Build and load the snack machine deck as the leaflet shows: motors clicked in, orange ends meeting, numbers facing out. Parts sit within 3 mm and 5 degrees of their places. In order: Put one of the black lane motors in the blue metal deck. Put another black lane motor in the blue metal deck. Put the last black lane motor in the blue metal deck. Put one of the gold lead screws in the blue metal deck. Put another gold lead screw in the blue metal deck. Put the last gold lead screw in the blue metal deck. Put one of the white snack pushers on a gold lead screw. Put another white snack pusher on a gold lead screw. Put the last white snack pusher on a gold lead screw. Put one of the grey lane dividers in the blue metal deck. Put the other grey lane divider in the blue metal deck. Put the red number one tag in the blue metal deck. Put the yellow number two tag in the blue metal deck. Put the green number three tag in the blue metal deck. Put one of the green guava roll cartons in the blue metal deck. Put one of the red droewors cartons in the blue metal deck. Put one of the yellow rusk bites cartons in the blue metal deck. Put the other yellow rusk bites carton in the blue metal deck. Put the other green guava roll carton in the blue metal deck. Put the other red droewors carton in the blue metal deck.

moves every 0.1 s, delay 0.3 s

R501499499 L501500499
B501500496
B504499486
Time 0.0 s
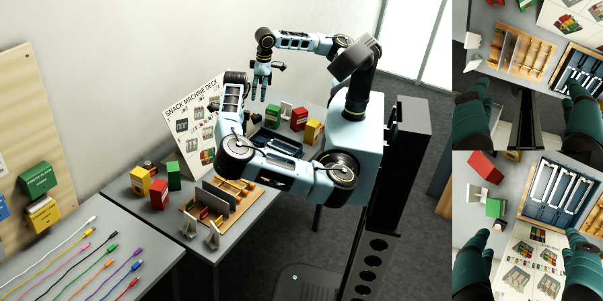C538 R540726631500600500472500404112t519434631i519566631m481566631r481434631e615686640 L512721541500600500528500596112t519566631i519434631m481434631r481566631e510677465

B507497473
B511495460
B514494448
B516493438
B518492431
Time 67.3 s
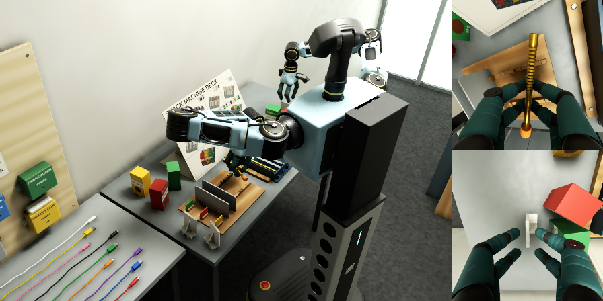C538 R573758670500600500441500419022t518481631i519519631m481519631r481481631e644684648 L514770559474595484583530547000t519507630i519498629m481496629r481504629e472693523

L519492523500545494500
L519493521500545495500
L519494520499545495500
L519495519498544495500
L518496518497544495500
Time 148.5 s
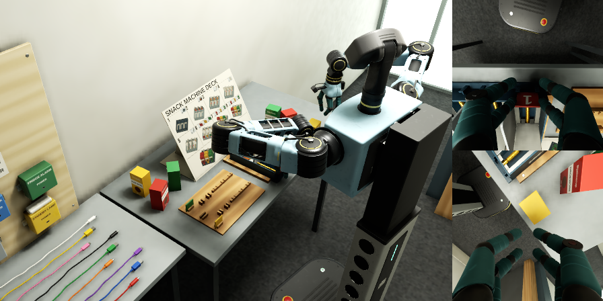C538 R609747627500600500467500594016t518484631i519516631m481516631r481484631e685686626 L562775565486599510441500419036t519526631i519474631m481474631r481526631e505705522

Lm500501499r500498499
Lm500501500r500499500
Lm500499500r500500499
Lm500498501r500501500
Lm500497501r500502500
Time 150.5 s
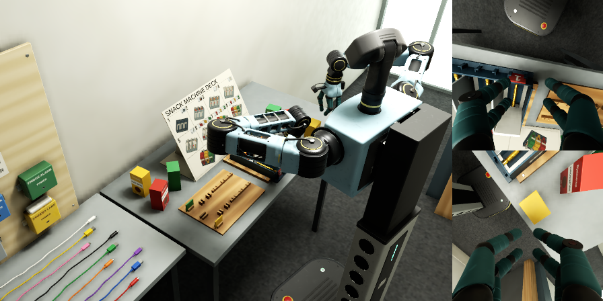C538 R609747627500600500467500594016t518484631i519516631m481516631r481484631e685686626 L557764560485599507463501407051t519534631i519466631m481466631r481534631e501700515

L467499471500456499500
L468499471500456499500
L468499471500456499500
L468500471500456499500
L467501471500456499500
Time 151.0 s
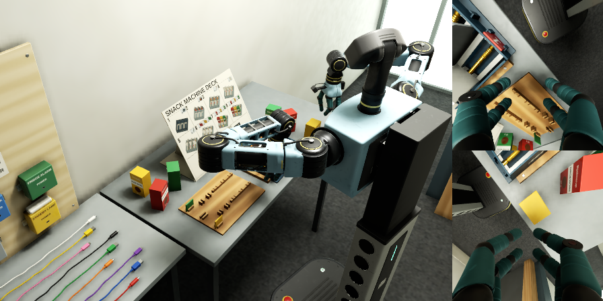C538 R609747627500600500467500594016t518484631i519516631m481516631r481484631e685686626 L542763548488599497528501404051t519534631i519466631m481466631r481534631e496700495

L467501471501457499500
L467501471501457500500
L468501471501457500500
L468501471501456500500
L468502471501456500500
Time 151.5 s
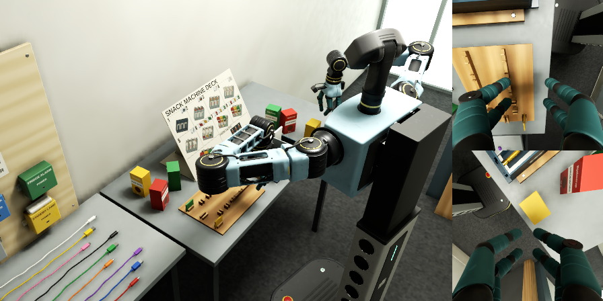C538 R609747626500600500467500594016t518484631i519516631m481516631r481484631e685686626 L528763536494599492581500441051t519534631i519466631m481466631r481534631e497700473

L468502471501456500500
L468503471501457500500
L468503471501457501500
L469503472501458501500
L470504473501459502500
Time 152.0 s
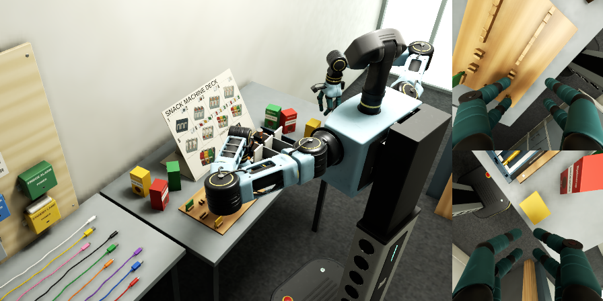C538 R609747626500600500467500594016t518484631i519516631m481516631r481484631e685686626 L514764524501600492600499503051t519534631i519466631m481466631r481534631e505698453

L473505475501463502500
L477506478501468502500
L481507482500474501500
L485507486500480501500
L492506491500487501500
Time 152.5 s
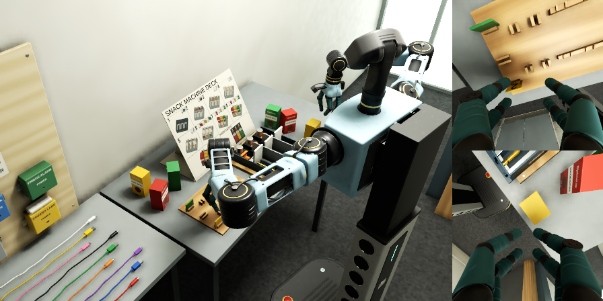C538 R609747626500600500467500594016t518484631i519516631m481516631r481484631e685686626 L501766512504600495579500561051t519534631i519466631m481466631r481534631e514696441

hold
hold
hold
L500499500
hold
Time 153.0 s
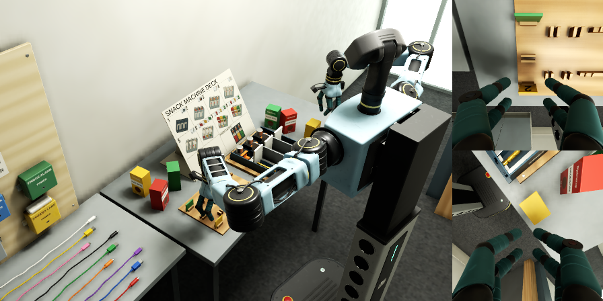C538 R609747626500600500467500594016t518484631i519516631m481516631r481484631e685686626 L495769507504600497559500581051t519534631i519466631m481466631r481534631e517695438

L500503500
L501510500
L502515500
L502515500
L502514499
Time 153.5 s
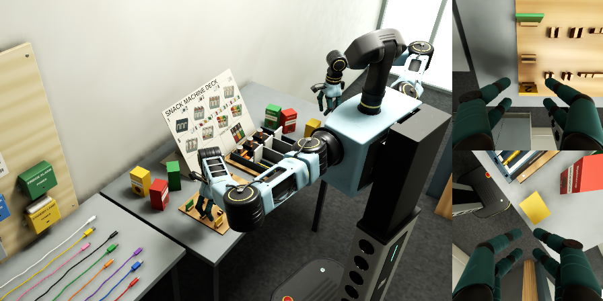C538 R609747626500600500467500594016t518484631i519516631m481516631r481484631e685686626 L495769507504600497559500581051t519534631i519466631m481466631r481534631e516695438

L501513499
L501511499t500495500i500505500m500505500r500495500
L502509499
L502506499t500495500r500495500
L501503499t500495500i500505500m500505500r500495500
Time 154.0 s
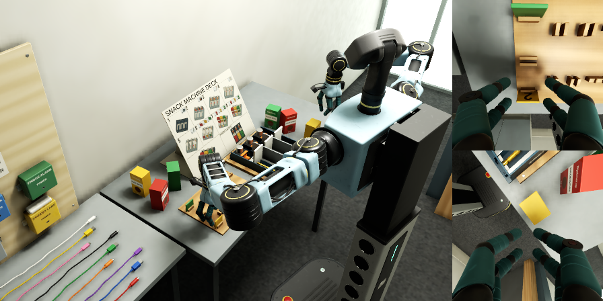C538 R609747626500600500467500594016t518484631i519516631m481516631r481484631e685686626 L495776507504600497559500581051t519534631i519466631m481466631r481534631e515696439

Lt500495500i500505500m500505500r500495500
hold
Lt500497499i500504499m500504499r500496499
Lt500495498i500507498m500508498r500491498
Lt500493498i500511497m500513497r500487497
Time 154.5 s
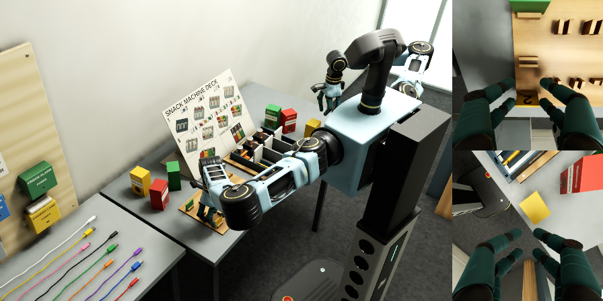C538 R609747626500600500467500594016t518484631i519516631m481516631r481484631e685686626 L495778506504600497559500581036t519525631i519474631m481473631r481527631e515696440

Lr500487497
Lt500504502i500496502m500502501r500499501
Lt500506502
L501500500m500503500r500498500
L502500500i500496501
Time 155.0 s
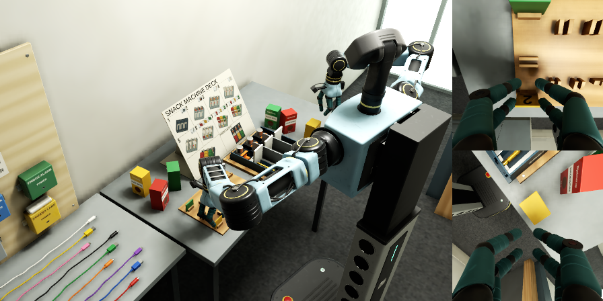C538 R609747626500600500467500594016t518484631i519516631m481516631r481484631e685686626 L495778506504600497559500581020t519519630i519483629m481474631r481526631e515696440

Lr500496499
Lm500504499
Lm500505499r500496499
hold
Lr500495499
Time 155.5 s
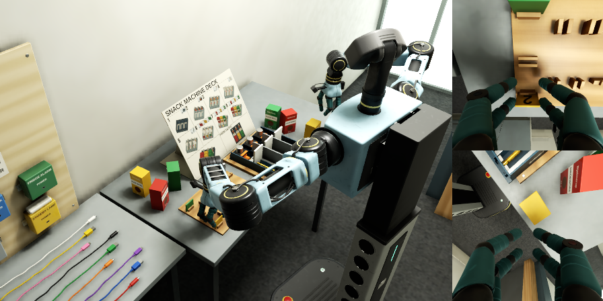C538 R609747626500600500467500594016t518484631i519516631m481516631r481484631e685686626 L495778507504600497559500581032t519524631i519476631m481473632r481526632e515696440

L500499500m500506499
L500494500
L501487500500501500500m500507499r500494499
Re500500501 L504479502500503500500e504502496
L508474505500508500500
L515471513499517500500r500493499
L523472520498526500500m500507499
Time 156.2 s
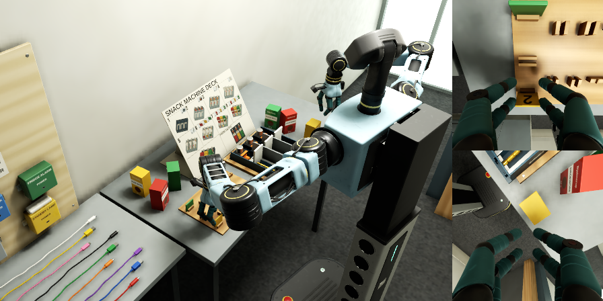C538 R609747626500600500467500594016t518484631i519516631m481516631r481484631e685686626 L495775507504600497560500580032t519524631i519476631m481474631r481526631e515696440

L531474528497534500500m500508498r500492498
L535477533497540500500
L538481535497543500500r500492498
L539484535498544500500
L540486535498545501500m500508498r500491498
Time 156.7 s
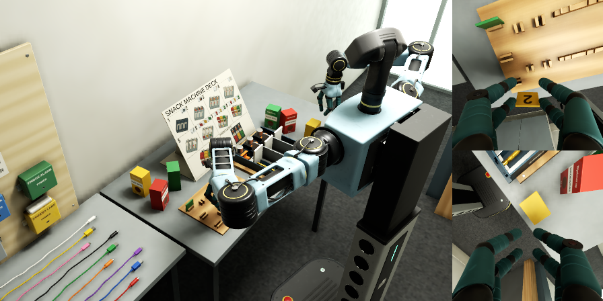C538 R609747626500600500467500594016t518484631i519516631m481516631r481484631e685686626 L504764514502600494582502557032t519524631i519476631m481474632r481526632e513696442

L540488535499545501500m500509498
L540489535499545502500
L540491534499544502500r500490498
L540492534499544502500m500509497
L540492534499544502500r500490497
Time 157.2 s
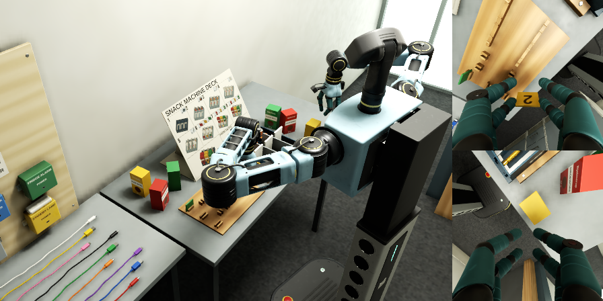C538 R609747626500600500467500594016t518484631i519516631m481516631r481484631e685686626 L520757530495599491600505493032t519524631i519476631m481474632r481526631e501697460

L540493534500544502500m500510497e495495562
L539494534500544502500r500489497
L539495534501544502500
L539495534501544502500
L539495534502545502500m500511497
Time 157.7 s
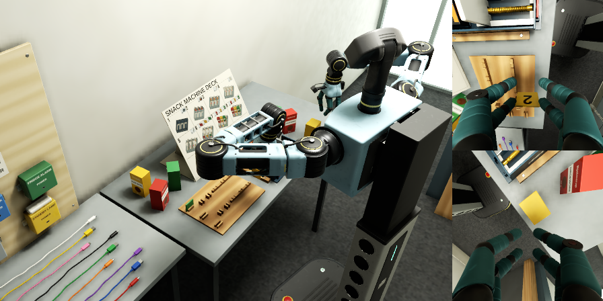C538 R609747627500600500467500594016t518484631i519516631m481516631r481484631e685686626 L537754545486599496574508433032t519524631i519476631m481474631r481526631e495697487

L539496534502545502500r500489497
L538497534502545501500
L538498534502544501500m500512497r500488497
L538498534503544501500
L537500533503544501500
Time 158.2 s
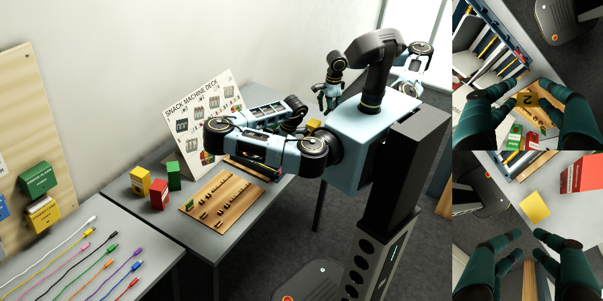C538 R609747627500600500467500594016t518484631i519516631m481516631r481484631e685686626 L554752560483598507516510402032t519524631i519476631m481474631r481526631e500695511

L535505531504541500500
L530512528503536500500r500487497
L520524518503524499500m500513497
L509535509502513499500
L502538502
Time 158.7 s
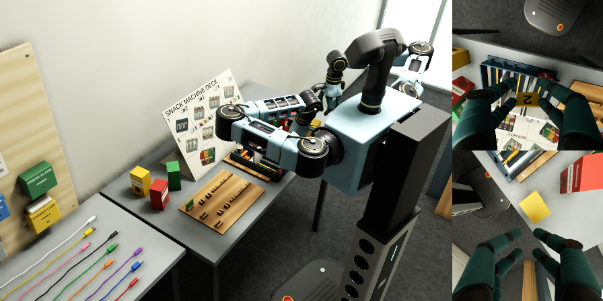C538 R609747627500600500467500594016t518484631i519516631m481516631r481484631e685686626 L570753575490598519453512412032t519524631i519476631m481474631r481526631e508694527

L499533499
L499521498m500514497r500486497
L499510498
hold
hold
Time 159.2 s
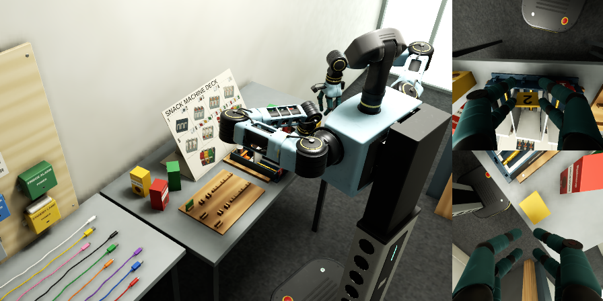C538 R609747627500600500467500594016t518484631i519516631m481516631r481484631e685686626 L574767579494597522440514421032t519524631i519476631m481474631r481526631e511701531

hold
Lm500515497
Lr500485496
Lm500515496
hold
hold
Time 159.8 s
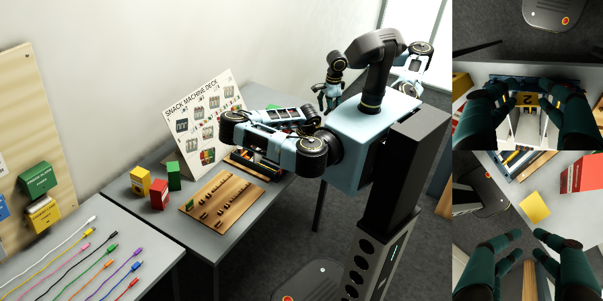C538 R609747627500600500467500594016t518484631i519516631m481516631r481484631e685686626 L574768579494597522440514421032t519524631i519476631m481475632r481526632e511702531

L499506499
L499512499501500501500r500484495
L498514500m500515495
L498511500m500516495
L498508500
L499506499m500516495r500484495
L499504498
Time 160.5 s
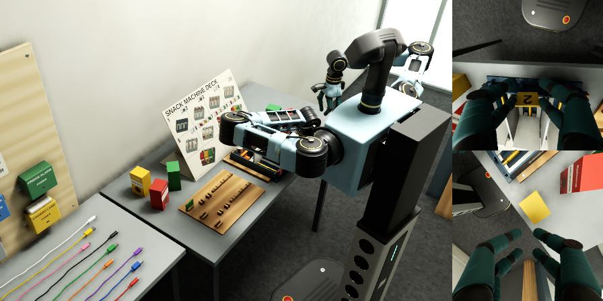C538 R609747627500600500467500594016t518484631i519516631m481516631r481484631e685686626 L573771579493597523440514421032t519524631i519476631m481474632r481525631e511703531

L499502498
L498500497
L498500497m500517494r500483495
L500501499497499502500
L501503501494499504500
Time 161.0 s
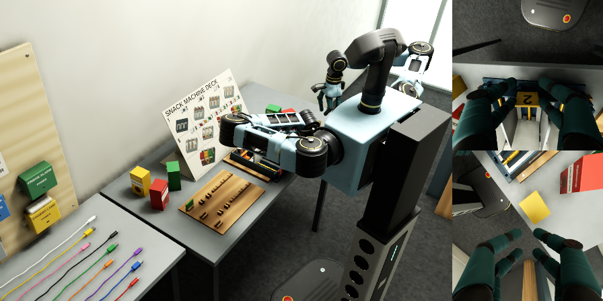C538 R609747627500600500467500594016t518484631i519516631m481516631r481484631e685686626 L573774579493597523440514421032t519524631i519476631m481474631r481525631e511704531

L503503503491498505500
L503502503491499505500
L502501502493499503500
Lm500518495
L500500499r500482494
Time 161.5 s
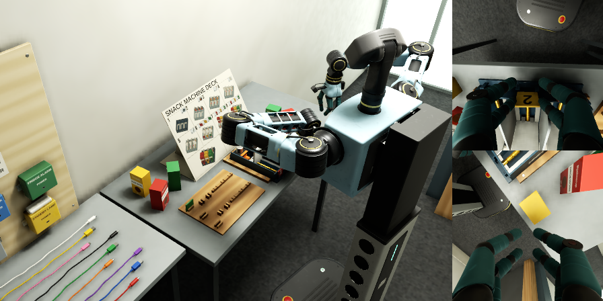C538 R609747627500600500467500594016t518484631i519516631m481516631r481484631e685686626 L573774579489598517440507420032t519524631i519476631m481475631r481525631e514704534

hold
hold
Lt500506500i500494500m500513496r500488496
Lt500509500i500491500m500509497r500492497
Lm500507497r500493497
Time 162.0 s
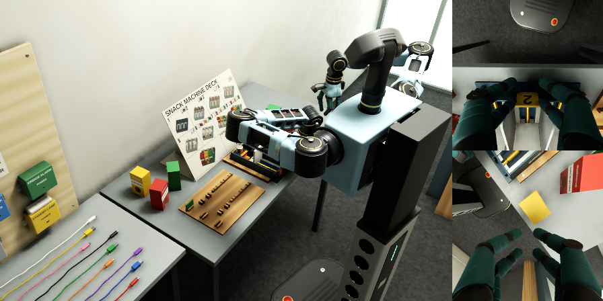C538 R609747627500600500467500594016t518484631i519516631m481516631r481484631e685686626 L573775580486598511441501419032t519524631i519476631m481474631r481525631e516704536

Lm500506497r500494497
Lm500505498r500495498
Lm500503498r500497498
Lm500502499r500498499
Lm500501500r500499500
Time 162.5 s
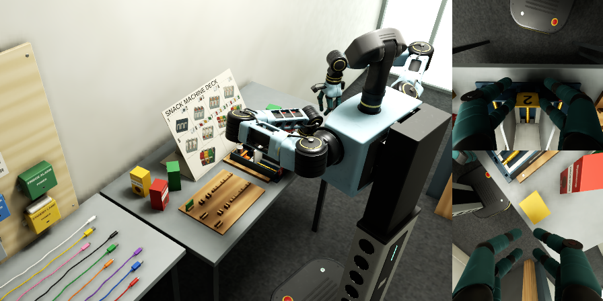C538 R609747627500600500467500594016t518484631i519516631m481516631r481484631e685686626 L573775580487599511441501419049t519533631i519468631m481474630r481526630e516704536

Lm500500501r500499500
Lm500499501r500501501
Lm500498501r500502501
Lm500497501r500503501
Lm500496501r500504501
Lm500496501r500504501
Lm500497500
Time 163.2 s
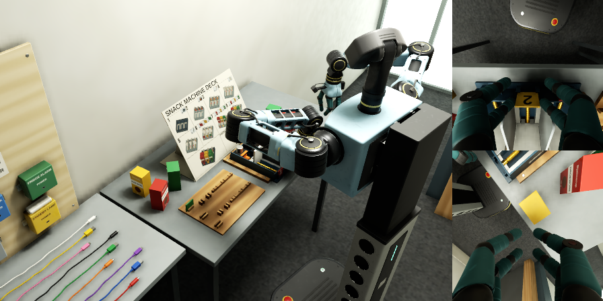C538 R609747627500600500467500594016t518484631i519516631m481516631r481484631e685686626 L573775580487598511441501419050t519533631i519467631m481472630r481528630e516704536

L500496499t500501500i500499500m500497500r500503500
L500490499r500503500
L500481499
L500472498r500501500
L493466495500494500500
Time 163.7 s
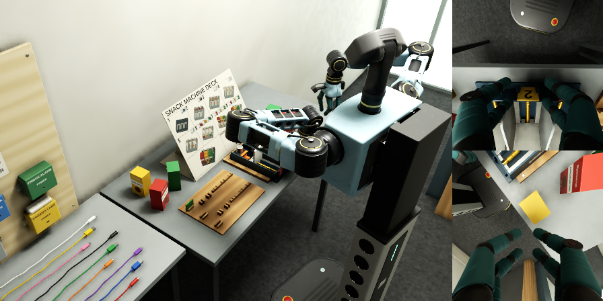C538 R609747627500600500467500594016t518484631i519516631m481516631r481484631e685686626 L573775580486598511441501419050t519533631i519467631m481467631r481532631e516704536

L482464490500484500500
L469468484500474500500
L459475479500466500500
L454482476499461500500
L452487475499458501500
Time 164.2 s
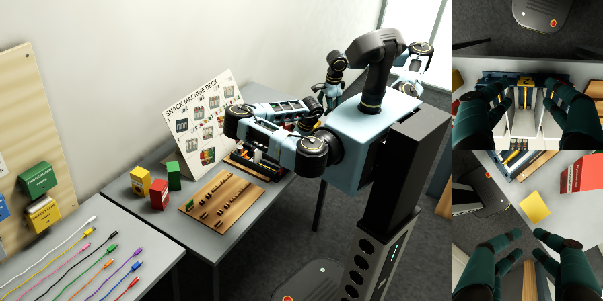C538 R609747627500600500467500594016t518484631i519516631m481516631r481484631e685686626 L571763579486598510446501416051t519534631i519466631m481466631r481534631e514698534

L451490474499457501500
L451492474499457501500
L450494474499457500500
L450496474499457500500
L449497474499457500500
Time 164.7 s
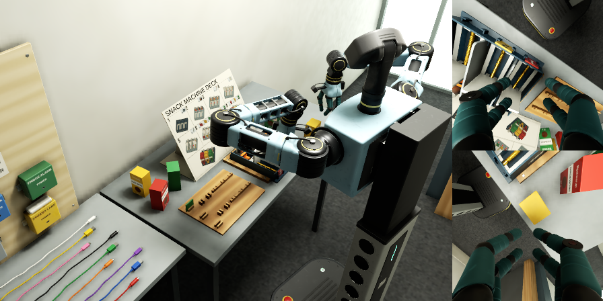C538 R609747627500600500467500594016t518484631i519516631m481516631r481484631e685686626 L552755570483599501499501400051t519534631i519466631m481466631r481534631e503695520

L450498473499457501500
L450499474500457501500
L450500474500457501500
L450501474499457501500
L450502474499458500500
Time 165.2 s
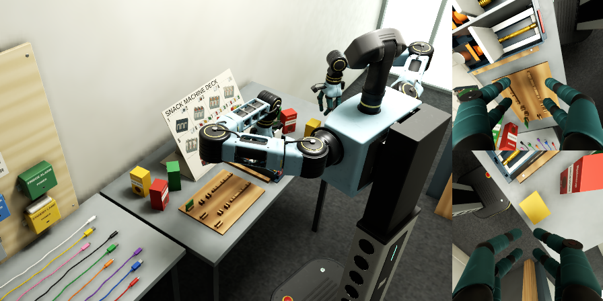C538 R609747627500600500467500594016t518484631i519516631m481516631r481484631e685686626 L531753559487599490559500419051t519534631i519466631m481466631r481534631e496695500

L450503474499458500500
L451503474500458501500
L451504474500458501500
L451506474500458501500
L451508473500458501500
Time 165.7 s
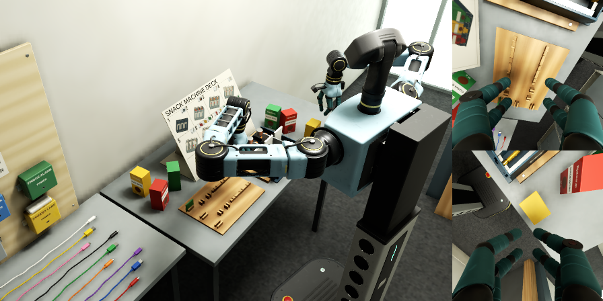C538 R609747626500600500467500594016t518484631i519516631m481516631r481484631e685686626 L507754547497599483597499476051t519534631i519466631m481466631r481534631e496696479

L451510474499458501500
L452511474500459501500
L454513476500461501500
L458516477500464501500
L464519481500469501500e501500496
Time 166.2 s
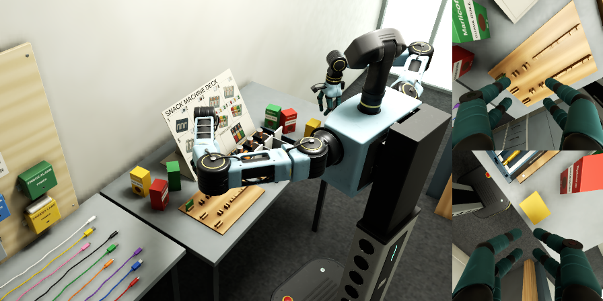C538 R609747626500600500467500594016t518484631i519516631m481516631r481484631e685686626 L488757537506598484594500533051t519534631i519466631m481466631r481534631e498697470

L472521485500476501500
L480522490500483501500
L488518494500490501500
L495511497
hold
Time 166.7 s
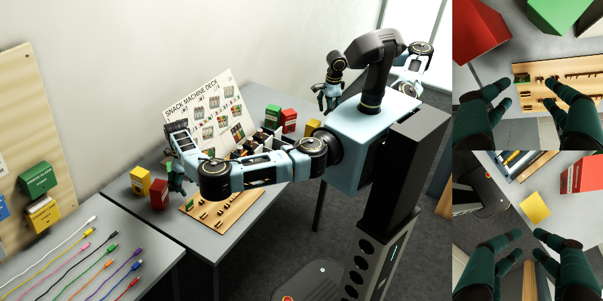C538 R609747626500600500467500594016t518484631i519516631m481516631r481484631e685686626 L471764528514598489566499575051t519534631i519466631m481466631r481534631e499698467

hold
hold
hold
hold
L502499500
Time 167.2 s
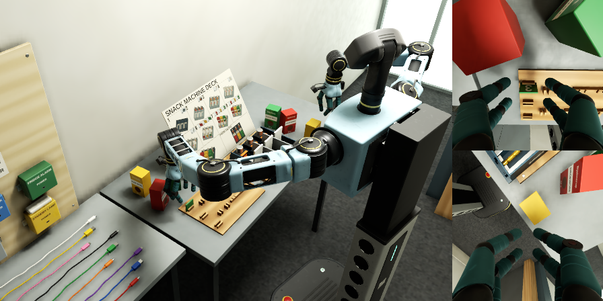C538 R609747626500600500467500594016t518484631i519516631m481516631r481484631e685686626 L467769527514598490559500581051t519534631i519466631m481466631r481534631e498699468

hold
L502499500
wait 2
L502507500
L503514499
L504517498
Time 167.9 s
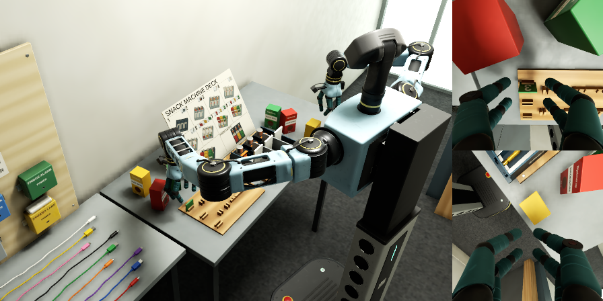C538 R609747626500600500467500594016t518484631i519516631m481516631r481484631e685686626 L468769527514598490559500581051t519534631i519466631m481466631r481534631e498699468

L503516498
L503514498
L503513498t500495500i500505500m500505500r500495500
L503511498
L502508499t500495500i500505500m500505500r500495500
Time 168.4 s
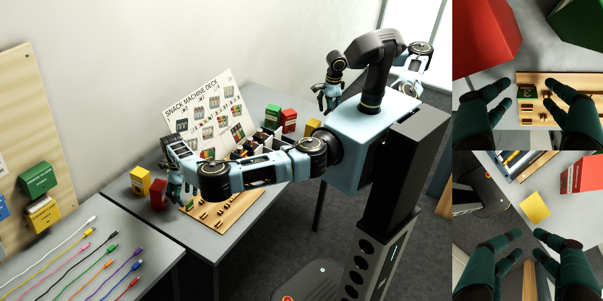C538 R609747626500600500467500594016t518484631i519516631m481516631r481484631e685686626 L469774527514598490559500581051t519534631i519466631m481466631r481534631e498701468

Lt500495500i500505500m500505500r500495500
L501502499t500498500i500502500m500502500r500498500
Lt500496499i500506499m500507499r500494499
Lt500498500i500503500m500503500r500497500
Lt500497499i500505499m500505499r500495499
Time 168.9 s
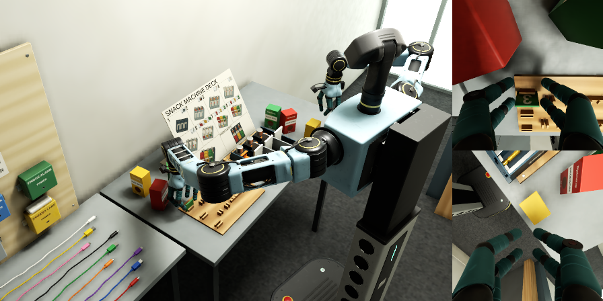C538 R609747626500600500467500594016t518484631i519516631m481516631r481484631e685686626 L469778526514598490559500581039t519527631i519472631m481472631r481528631e498702468

Lt500494499i500508498m500510498r500490498
Lt500492498i500511497m500514496r500486496
Lt500501501i500498501m500502500r500498500
L501496500r500498500
L501490499
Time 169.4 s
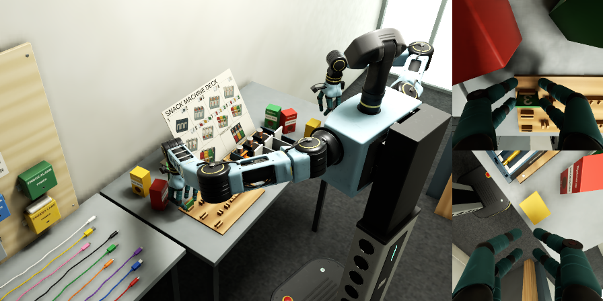C538 R609747626500600500467500594016t518484631i519516631m481516631r481484631e685686626 L469779526514598490559500581026t519522630i519480630m481474631r481526631e498702468

L503482500500501500500r500496500
L505474502500503500500t500501500i500498500m500503499
L512468507500509499500m500504499
L523465513500517499500r500495499
L533466519500525498500m500505499
